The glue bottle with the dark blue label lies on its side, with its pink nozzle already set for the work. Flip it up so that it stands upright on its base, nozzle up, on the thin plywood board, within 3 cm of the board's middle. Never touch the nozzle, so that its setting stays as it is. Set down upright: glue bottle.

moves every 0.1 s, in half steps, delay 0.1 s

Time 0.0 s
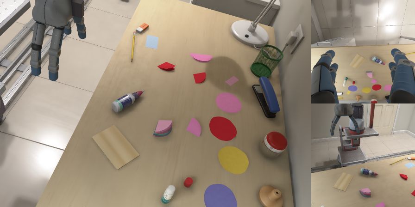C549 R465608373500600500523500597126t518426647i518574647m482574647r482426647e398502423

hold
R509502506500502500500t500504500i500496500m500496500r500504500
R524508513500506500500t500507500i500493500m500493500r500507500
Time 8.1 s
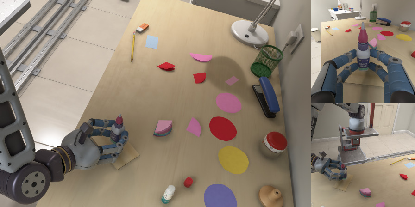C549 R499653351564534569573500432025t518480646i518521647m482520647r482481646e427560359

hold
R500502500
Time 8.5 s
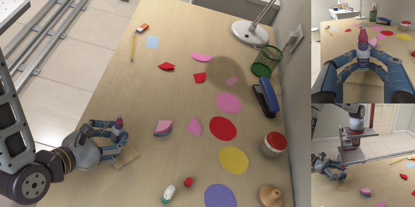C549 R499654351564534569573500432025t518480646i518521647m482520647r482481646e427560359

R498526497
R499518498
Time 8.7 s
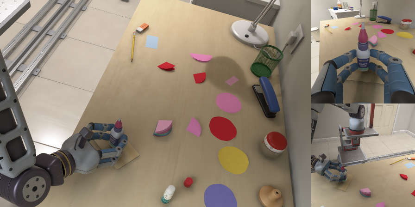C549 R499657350564534569573500432025t518480646i518521647m482520647r482481646e427563358

R500512500
R500508500
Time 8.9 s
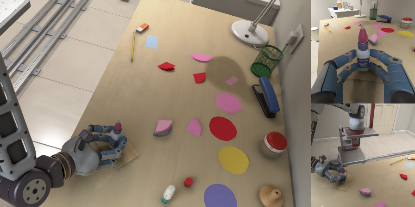C549 R499659350564534569573500432025t519480647i518521647m482520646r482481646e427564358

R500508500
hold
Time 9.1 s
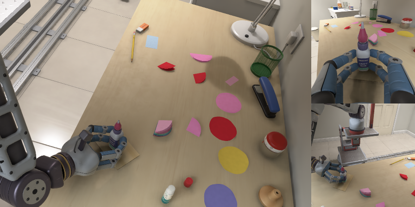C549 R499659350564534569573500432025t519480647i518521647m482520646r482481646e427565358

hold
Rt500505498i500492497m500493498r500506498
R501504502t499500500i500499500m500499500r500500501
R500502500t500499500i500501500m500501500r500499500
R500500500
Rt500499500i500501500m500501500r500500499
R500498500i500501500m500501500r500499500
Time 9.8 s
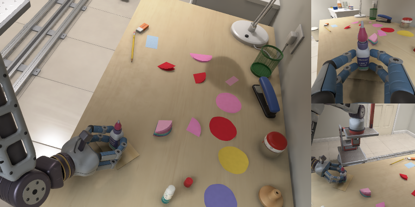C549 R499659350564534569573500432028t519478647i518522647m482521647r482479647e427565358

R495496496t500495500i500505500m500505500r500495500
R490494490t500492500i500507500m500509500r500491500
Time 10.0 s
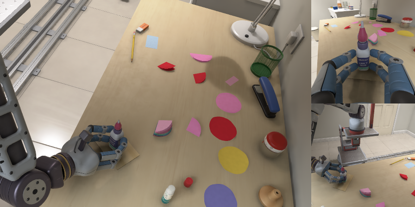C549 R499659350564534569573500432029t519478647i518523647m482522647r482479646e427564358

R478486476t500490500i500510500m500511500r500489500
R466476463t500489500i500511500m500512500r500488500
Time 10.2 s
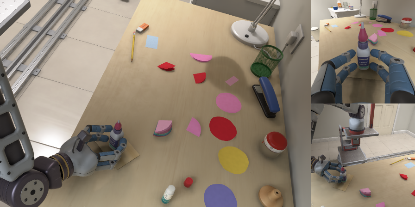C549 R498658349564534569573500432036t519474647i518526647m482525647r482475647e427564357

R452458449t500490500i500510500m500510500r500489500
R445446439m500507500
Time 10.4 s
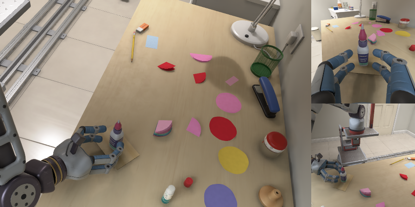C549 R494656345564534569573500432049t519467647i518532647m482532647r482469647e424563356

R450446447
R466460465
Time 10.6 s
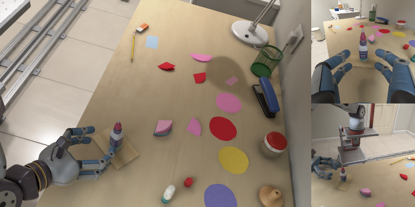C549 R488650339564534569573500432060t519462647i518537647m482537647r482463647e419561354

R483478483
hold
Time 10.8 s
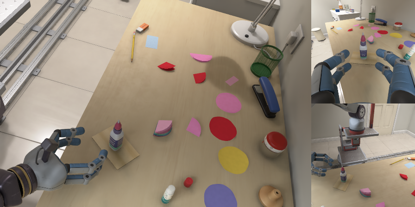C549 R484645335564534569573500432062t519461647i518538647m482538647r482461646e416559354

hold
hold
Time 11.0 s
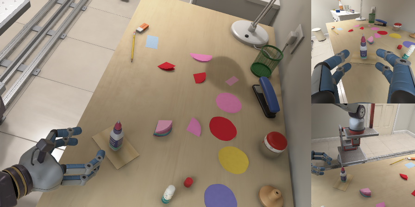C549 R484644334564534569573500432062t519461647i518539647m482539647r482461646e415559354

hold
hold
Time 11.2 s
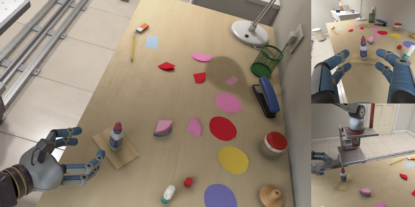C549 R484644334564534569573500432062t519461647i518539647m482539647r482461646e415559354

hold
hold
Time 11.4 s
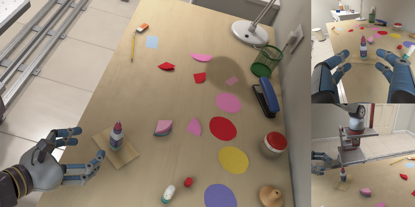C549 R484644334564534569573500432062t519461647i518539647m482539647r482461646e415559354

hold
hold
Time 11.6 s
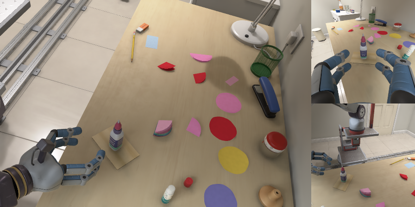C549 R484644334564534569573500432062t519461647i518539647m482539647r482461646e415559354

done
